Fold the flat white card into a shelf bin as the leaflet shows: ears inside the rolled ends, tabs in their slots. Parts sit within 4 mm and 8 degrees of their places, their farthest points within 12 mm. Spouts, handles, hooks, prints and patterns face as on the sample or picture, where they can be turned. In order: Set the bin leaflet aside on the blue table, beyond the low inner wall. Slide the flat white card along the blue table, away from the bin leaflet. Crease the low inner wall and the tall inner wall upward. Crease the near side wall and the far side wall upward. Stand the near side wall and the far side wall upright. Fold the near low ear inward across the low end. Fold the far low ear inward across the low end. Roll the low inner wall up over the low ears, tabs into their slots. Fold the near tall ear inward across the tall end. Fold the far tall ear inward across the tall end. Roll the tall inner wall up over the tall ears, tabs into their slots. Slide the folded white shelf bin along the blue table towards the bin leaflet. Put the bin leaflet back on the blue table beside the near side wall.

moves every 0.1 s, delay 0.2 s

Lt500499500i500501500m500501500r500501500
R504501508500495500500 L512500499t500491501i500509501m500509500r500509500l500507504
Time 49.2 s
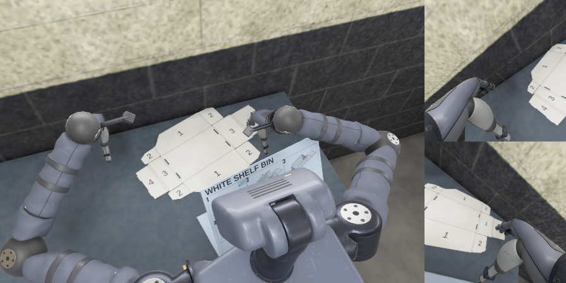C553 R529719419500600500466500594096t515488623i521606624m504606625r487607622l472604602e614698395 L416696397500600500535500406096t515512623i521394624m504394625r487393622l472396602e388689315

R510502520500488500500 L532499497499499500500t500488501i500513501m500512500r500512500l500509505
R515503528500484500500 L546499496498498499500t500485501i500514501m500512500r500512500l501509504e511495526
R517503531500483501500 L550498496497498499500t500487500i500512500m500512500r500512500l501510504e509484523
R516503531500482501500 L549499496498498499500t500488500i500511500m500512500r500512500l500508502e509473521
R515502530501482500500 L548499495498498499500t500487500i500511500m500512500r500512500l500513502e510467519
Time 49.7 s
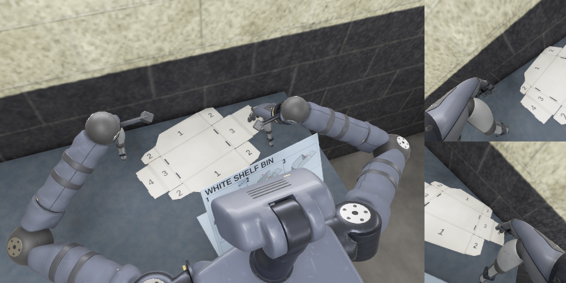C553 R534720430500600500447500585096t515488623i521606624m504606625r487607622l472604602e621697390 L432696396501600498536497407070t515495625i521412626m504409625r488409622l473407608e392687323

R515502530501482500500 L547499495498498499500t500489500i500510500m500512500r500512500l500513500e514464521
R515502531500482500500 L548498496498498499500t500496500i500502500m500501500r500506500l500506500e516463521
R515504531500483500500 L549499496498498499500t501484497i500508499m500504499r500505500l500503500e520464522
R515503530501482500500 L549499496498498499500t500500499i500502500m500501500l500501500e524465523
R515503530501482500500 L548499495498498499500t501489498i500509499m500507499e527468523
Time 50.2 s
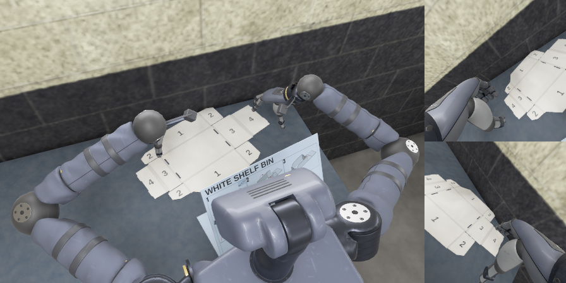C553 R542721446500600499423500563096t515488623i521606624m504606625r487607622l472604602e623697388 L458695393502600494540494409042t515480624i521424625m504421625r488423622l473421609e399668334

R515502530501482500500 L547499495498498498500t499505501i500499500m500503500e530468521
R510502522500487500500 L547499495497498498500e533475523
R505501510500494500500 L548498496498498499500e537475522
L548499496498498499500e539476520
L548499495498498499500e540481519
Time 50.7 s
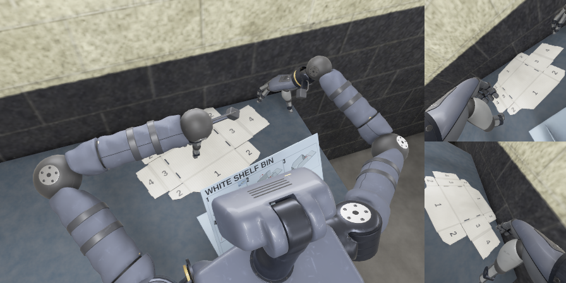C553 R548722459500600499409500542096t515488623i521606624m504606625r487607622l472604602e618698392 L483695391504599491544490411038t515479624i521426625m504426625r488425622l473423609e416652346

R500499499 L548498494498498499500e542479515
L548499495498498499500e543479512
L548499496498498498500e544485512
L548499495e544493512
L548499495498499499500e546488506
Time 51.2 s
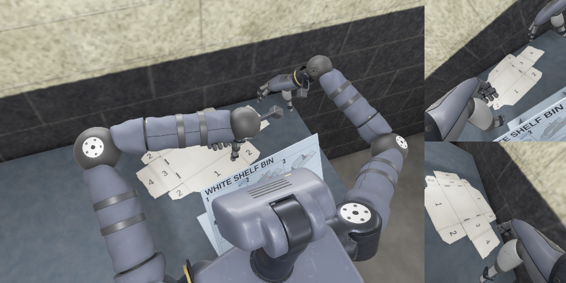C553 R548722458500600500409500542096t515488623i521606624m504606625r487607622l472604602e618698392 L509695389506599487547485413039t515480624i521426625m504426625r488425622l473423609e439642354

L548499495498498499500e547482500
L535499497e535484497
L516499498500499499500e516492497
hold
L497500500
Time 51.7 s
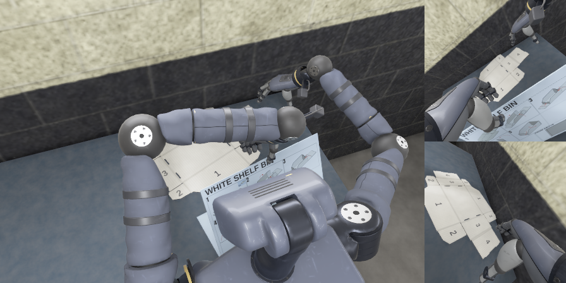C553 R549722458500600500409500542096t515488623i521606624m504606625r487607622l472604602e618698392 L529694387508599485549483414039t515480624i521426625m504426625r488425622l473423609e459636355

hold
hold
hold
R501500500 L501500500
hold
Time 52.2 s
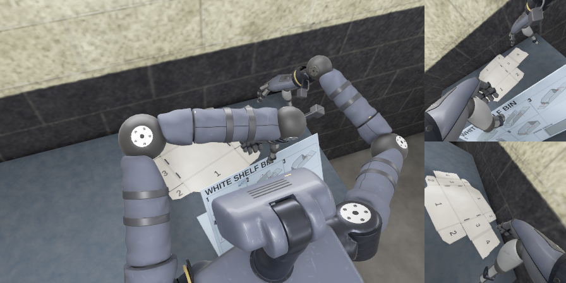C553 R548722458500600500409500542096t515488623i521606624m504606625r487607622l472604602e618698392 L529694387508598485549483415039t515480624i521426625m504426625r488425622l473423609e458636355

hold
L500502499r500501500
L502514497t500496500i500504500m500504500r500505500l500504500
L504527495r500505500
L504530494t500496500i500504500m500504500r500505500l500505500
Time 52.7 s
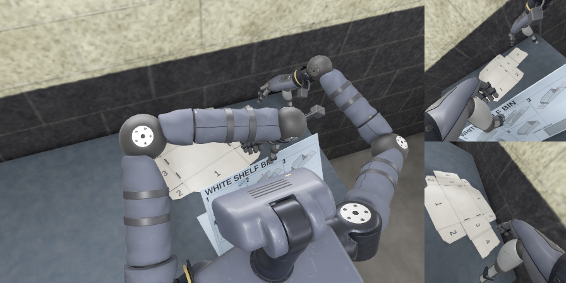C553 R548722458500600500409500542096t515488623i521606624m504606625r487607622l472604602e618698392 L529696386508598485549483415037t515479624i521427625m504427625r488427622l473424609e459636356

L503524494t500497500i500504500m500504500r500505500l500505500
L503516495t500497500i500504500m500504500r500505500l500505500
L501509496t500497500i500504500m500504500r500505500l500505500
L500504498t500497500i500504500m500504500r500505500l500505500
Lt500497500i500504500m500504500r500505500l500505500
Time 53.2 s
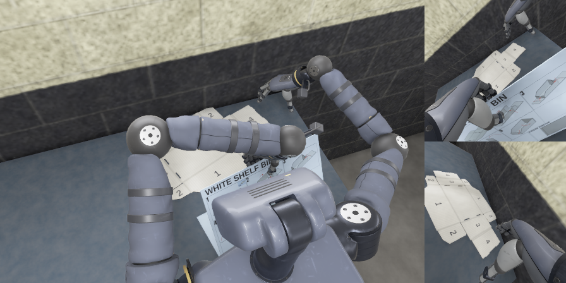C553 R549722458500600500409500542096t515488623i521606624m504606625r487607622l472604602e618698392 L531708384508598485549483415025t515474624i521434625m504434625r488435622l472432609e461641359

Lt500496500i500504500m500504500r500505500l500505500
Lt500496500i500505500m500504500r500505500l501500500
Lt500496500i500505500m500504500r500505500l500499500
Lt500496500i500505500m500504500r500501500
Lt500496500i500505500m500504500
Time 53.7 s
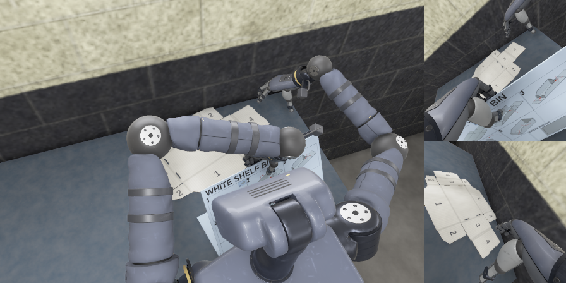C553 R548722458500600500409500542096t515488623i521606624m504606625r487607622l472604602e618698392 L531708384508598485549483415013t515469624i521441625m504440625r487442622l473436609e461641359

L500500500t500496500i500505500m500504500
Lt500496500i500506500m500504500
Lt500496500i500500499m500505500
Lt500496500i500499499m500505500
Lt500497499i500504499m500500499r500501499l500501500
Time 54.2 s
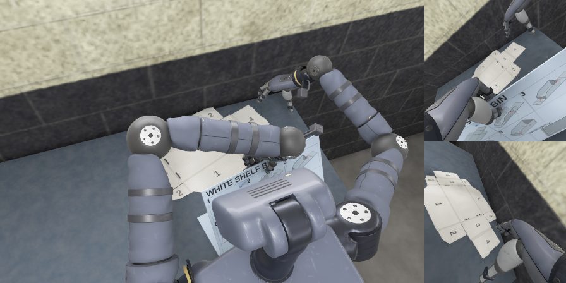C553 R548722458500600500409500542096t515488623i521606624m504606625r487607622l472604602e618698392 L531708384508598485549483415002t515463624i521446626m504446625r488442622l472435609e461641359

Lt501486495i499511498m500503498r500503499
Lt502477490i499516495m500506496r500503499l500502500
Lt503474488i499516493m500508496l500502500
Lt503474488i498517493r500502499l501502499
Lt503474488m501507497l501502499
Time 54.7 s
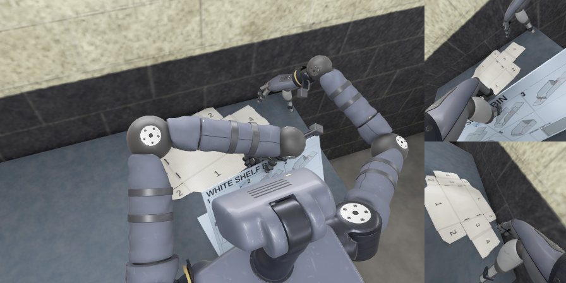C553 R548722458500600500409500542096t515488623i521606624m504606625r487607622l472604602e618698392 L531708384509598485549482415000t516461624i523448626m504447625r488445621l472437609e461641359

hold
hold
hold
L501494497i492516492l500499500
L503487494
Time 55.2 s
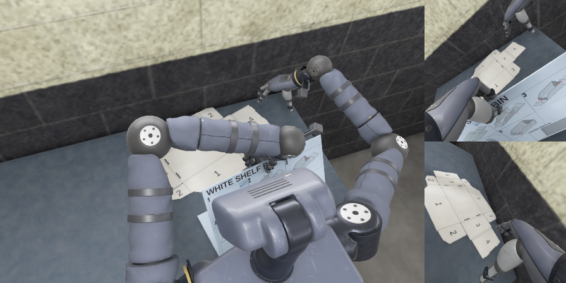C553 R548722458500600500409500542096t515488623i521606624m504606625r487607622l472604602e618698392 L531708384509598484549482415000t517462624i527450626m504448625r487445620l473439608e460641359

L504477494
L501472495e499485491
L485476499e484487491
L468485502e468494492
L457492505e460499492
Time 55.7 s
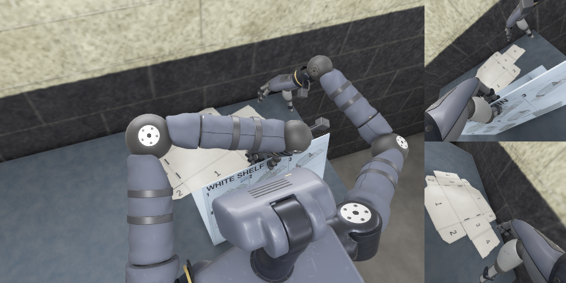C553 R549722458500600500409500542096t515488623i521606624m504606625r487607622l472604602e618698392 L530697382508599485549483415000t516462624i524451625m504448625r487445621l473438608e459636355

L455495505e458501490
R500499500 L453496505t504472487i495516492r501502500e456503488
L452498504e454505486
L450499504e454507483
L448500503t505473487i498516492r500502499e455509480
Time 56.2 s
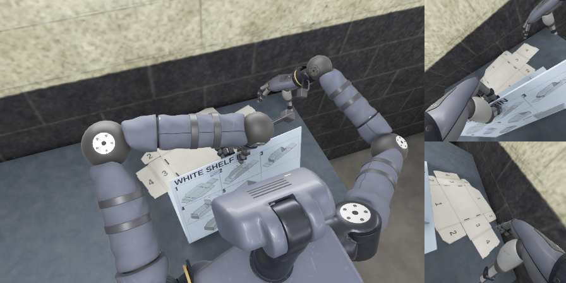C553 R549722459500600500409500542096t515488623i521606624m504606625r487607622l472604602e618698392 L506695384509598485549483414000t515461624i521450625m504448625r488445621l473438608e436637350

L448499502501500501500e457510477
L449499502e459510475
L450499502e461511473
L449499502i496518492r500501500e463513471
L449500502501500501500e466514469
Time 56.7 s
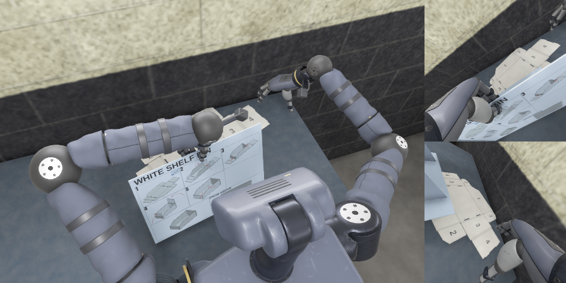C553 R549722459500600500409500542096t515488623i521606624m504606625r487607622l472604602e618698392 L479695385508599486549484414000t516461624i523449625m504448625r488446621l473438608e413642337

L449499501e469514468
L449499501501500501500
R498500499 L449499501501500501500
R484507498 L449500501501500501500
R468514496 L449499501501500501500
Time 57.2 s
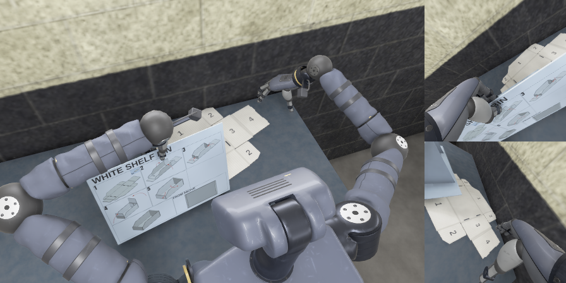C553 R548722458500600500409500542096t515488623i521606624m504606625r487607622l472604602e618698392 L452695386507599487549486414000t515461624i521449626m504448625r488446621l473438608e397651320

R460518495500501500500 L449499501501500501500e484513469
R459518495 L449499501501500501500e487512471
R461518495501501500500 L449499501e489512473
R462517494501501500500 L450500500501500501500
R462518493 L450499500
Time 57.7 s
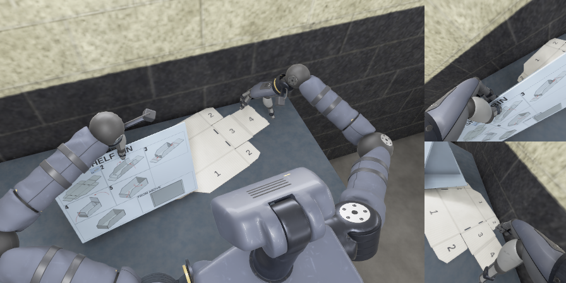C553 R529731456500600500410500543096t515488623i521606624m504606625r487607622l472604602e609703397 L424695386506599489549487414000t515461624i521449626m504448625r488446621l473438608e388659304

R461519493500501500500 L449499500502500501500
R462520492 L449499501
R463520490 L449500500501500501500
R465521489 L450499500
R466521487500501500500 L450499500501500501500e499502492
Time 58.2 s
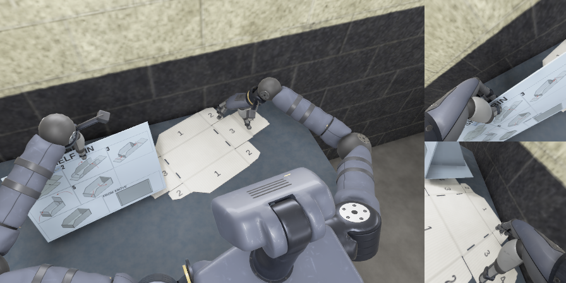C553 R509741452500600500410500544096t515488623i521606624m504606625r487607622l472604602e596708400 L397695387505599491549489413000t515461624i521449626m504448625r488446621l473438608e385665294

R468522484 L450499501
R471521483e484509500 L450499500
R477519484 L457500500
R481516486 L465500500501499501500
R484516486 L472501500
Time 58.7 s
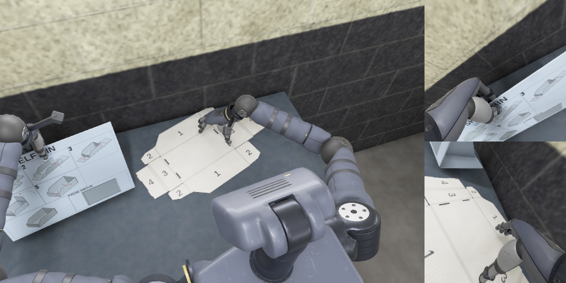C553 R493753444501600500411501545096t515488623i521606624m504606625r487607622l472604602e586714401 L371696387505600492549490413000t515461624i521449626m504448625r488446621l473438608e385667292

R485515487 L477502500
R491510492 L486501500
hold
R501500500
hold
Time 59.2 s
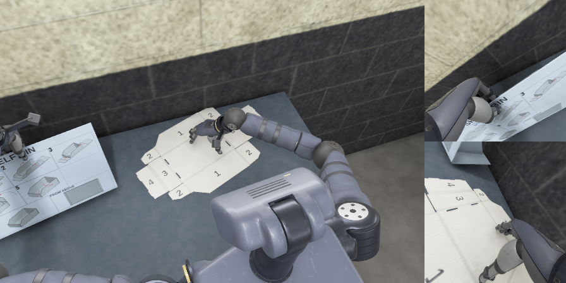C553 R486759439500600500411501545096t515488623i521606624m504606625r487607622l472604602e582717400 L360697387504600492549491414000t515461624i521449626m504448625r488446621l473438608e385668293

Lt505474488i498519491
hold
R499500500
hold
hold
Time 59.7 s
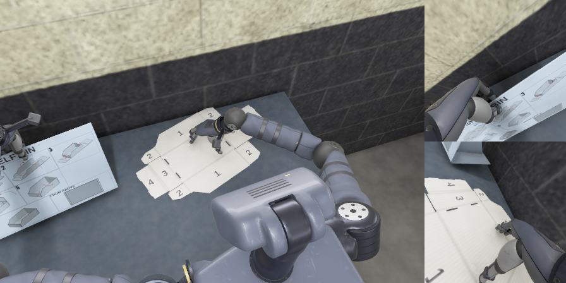C553 R487759439500600500411501545096t515488623i521606624m504606625r487607622l472604602e582717400 L361697387504600492549491414000t515461624i521449626m504448625r488446621l473438608e385668293

hold
R500506500 L500500505
R500513501 L498501511
R501515500 L496502515
R501511500 L493504516
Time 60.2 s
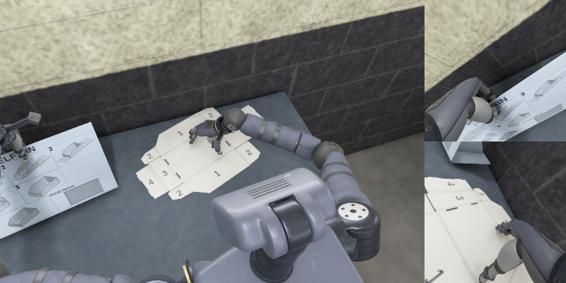C553 R486761439501600500411501545096t515488623i521606624m504606625r487607622l472604602e582719399 L360697389504600492549491414000t515461624i521449626m504448625r488446621l473438608e385667295

R501506500 L494506512
R501506499 L496508507
R502505498500501499500 L497508505
R505505495499503499500 L497507506
R509505490499505499500 L495505509501500501500
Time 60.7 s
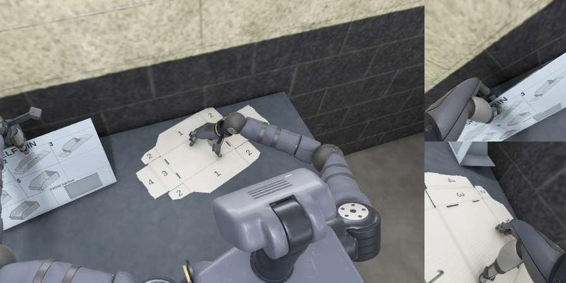C553 R486763439499600501411499545096t515488623i521606624m504607625r487607622l472604602e582720398 L358700394504600492549491413000t515461624i521449626m504448625r488446621l473438608e386668301

R512504484499507499500m500498501 L494505513502500501500
R516504480499509499500 L494505515502500501500
R518504477498510499500m500496502 L493506515502500501500e503498512
R519504475498511499500t502498500 L493506514502500502500
R519504474499512498500m500495501 L493507513502500502500
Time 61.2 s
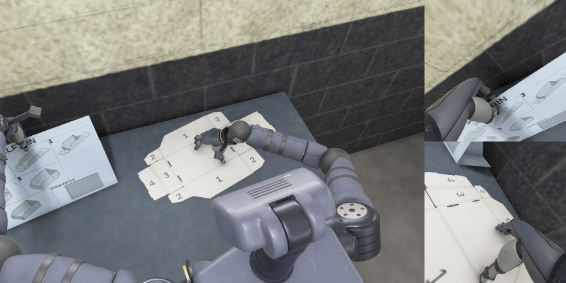C553 R492763431499600501418498557096t514489623i521606624m504609625r487607622l472604602e590722395 L354703401503600495549494413000t515461624i521449626m504448625r488446621l473438608e387668306

R519504474499512498500t502498499m500495501 L493508513502500501500
R518504475498512499500t502498499m500495501e515505492 L493508512503500501500t506475488i498520490m500506497r500503499
R516504478498510499500t501498499m500495501 L494508510
R513504482498508498500 L495507508
R509504487498506498500m499494501 L496506506
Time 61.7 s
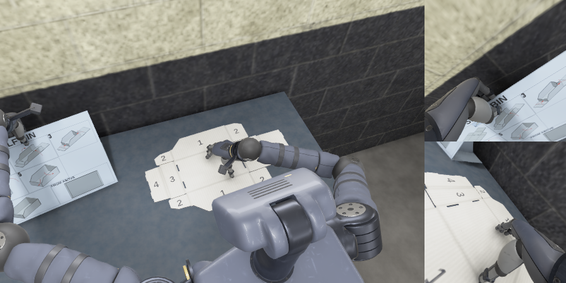C553 R501763419498600501431498572096t516488623i521606624m504608625r487607622l472604602e599725391 L351706407502600498549497413000t515462624i521449625m504448625r487446621l473438608e388669313

R506505491498504499500t500500501 L496506505
R504504495t499501501 L497505504
R503503498498501498500
R501498499m500494501 L498504501
R500490499
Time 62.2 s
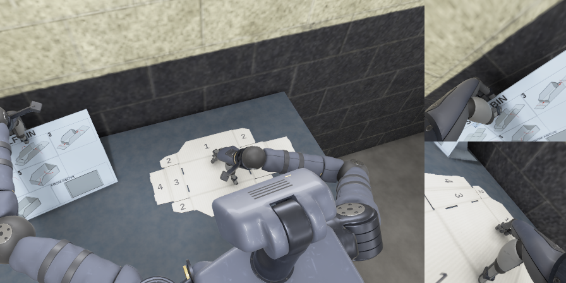C553 R504763415499600501435498576096t515487623i521606624m504607625r487607622l472604602e601726389 L350707409502600497549497413000t515462624i521449625m503448625r487446621l473438608e390669316

R500481500m500496501
R500477500m500503500
R500485500m500504499
Rm500504499 Lt506474489m501504498
L499503500
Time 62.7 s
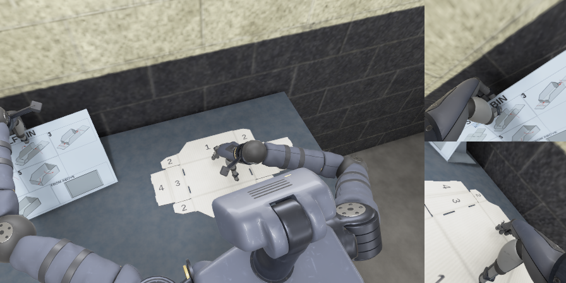C553 R504756415500600500435500576096t515488623i521606624m504604626r487607622l472604602e600724391 L349707409502600497549497413000t515462624i521449625m503448625r487446621l473438608e390669316

hold
R499500500
hold
hold
R499500500
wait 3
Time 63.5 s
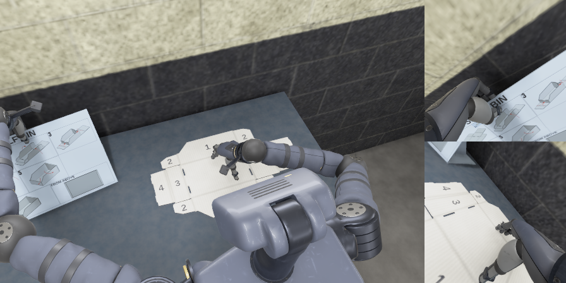C553 R504756415500600500435500576096t515488623i521606624m504606625r487607622l472604602e599724392 L349707409502600497549497413000t515462624i521449625m504448625r487446621l473438608e390669316

L500500500500500500500
hold
hold
hold
R500500500
L500499500500500500500
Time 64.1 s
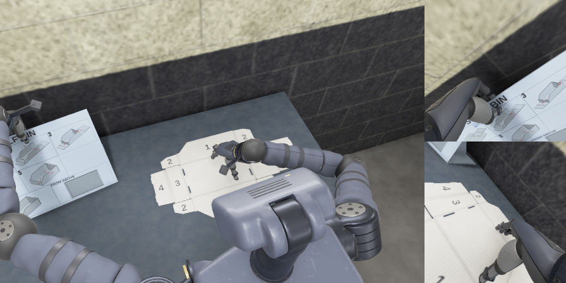C553 R504756415500600500435500576096t515488623i521606624m504606625r487607622l472604602e599724392 L350707409502600495549495413000t515462624i521449625m504448625r487446621l473438608e390669317

hold
hold
hold
hold
Lt505475489r501504498
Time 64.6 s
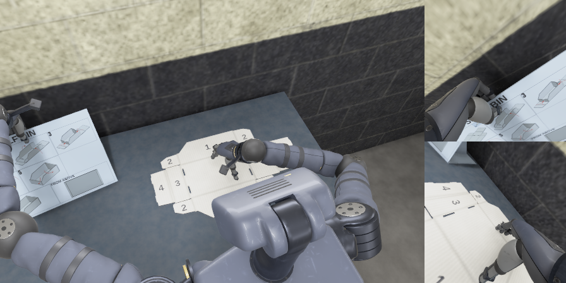C553 R504756415500600500435500576096t515488623i521606624m504606625r487607622l472604602e599724392 L350707409503600494549494413000t515461624i521449625m504448625r487446621l473438608e390669318

hold
hold
L499503499t503485495i499512495m500503499r500502499
Lt501497499i500502499m500501500r500501500
Lt500501500i500499500m500499500r500499500l500499500
Lt500502500i500498500m500497500r500497500l500497500
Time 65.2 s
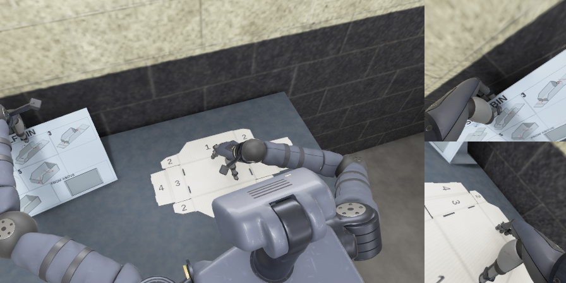C553 R504756415500600500435500576096t515488623i521606624m504606625r487607622l472604602e599724392 L350706409503600495549494413000t515462624i521449625m504448625r488446621l473438608e390669318

Lt500504500i500497500m500496500r500496500l500496500
L500502499t500507501i500490501m500492500r500495500l500493500
Lt500516501i500484500m500485500r500491500l500486501
Lt500521500i499476498m500481499r499481500l500482501
Lt500514500i500484499m500484500r500482500l500488500
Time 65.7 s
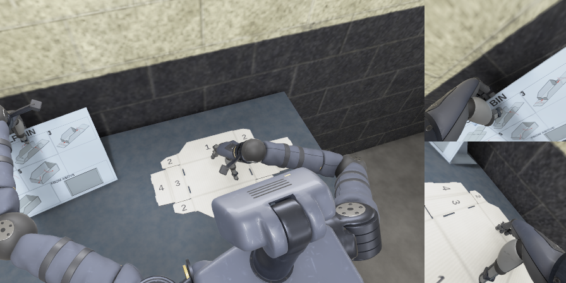C553 R504756415500600500435500576096t515488623i521606624m504606625r487607622l472604602e599724392 L350707409502600495549495413012t515468624i521440626m504440625r488440622l473432609e390669317

L500499500r501486499
Li500499500r501494499l500501500
Lr500499500l500502500
Lr499502501
hold
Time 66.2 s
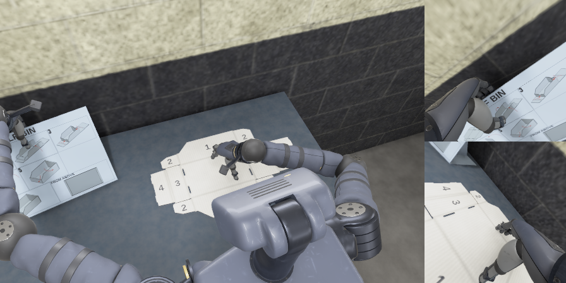C553 R504756415500600500435500576096t515488623i521606624m504606625r487607622l472604602e599724392 L349707409502600495549495413048t515484624i521422625m504422625r488419621l473418609e390669317

hold
Lr500501500
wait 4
L499497501501500501500
L497489504503500502500
L496478505
L499469502
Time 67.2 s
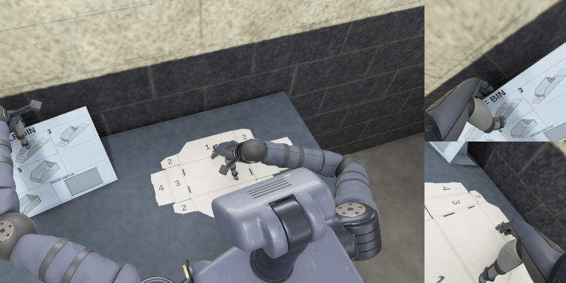C553 R504756415500600500435500576096t515488623i521606624m504606625r487607622l472604602e599724392 L349706410501600496549496413048t515484624i521422625m504422625r487421622l473419609e390669317

L504464494
L510463482
L512469477
L507483484
hold
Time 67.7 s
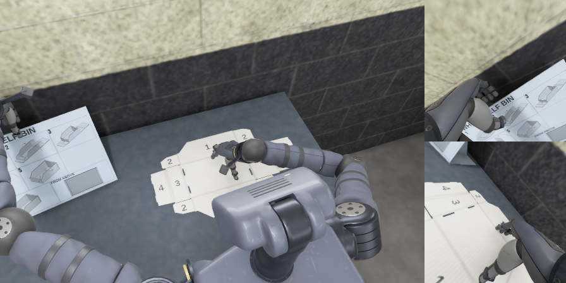C553 R504756415500600500435500576096t515488623i521606624m504606625r487607622l472604602e599724392 L351690406500600498549498413048t515484624i521422625m504422625r487421622l473419609e390663313

hold
hold
hold
hold
Ri499500500m500487500r500495501
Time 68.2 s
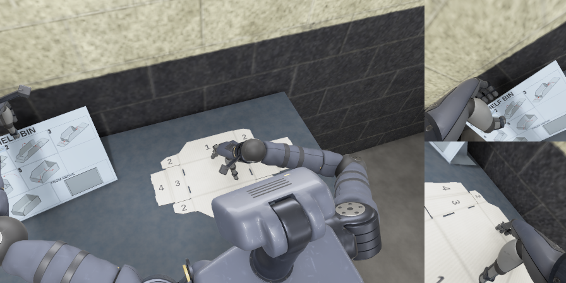C553 R504756415500600500435500576096t515488623i521606624m504606625r487607622l472604602e599724392 L352687404501600498549498413048t515484624i521422625m504422625r487421622l473419609e390662312

Ri497500500m500461491r500472499l501485506
Ri495500500m502444468r501440477l505454502
Ri495500500m502455454r502442452l507437477
Rm503479461r505468448l506454454
Rm501495480r502494469l504483458
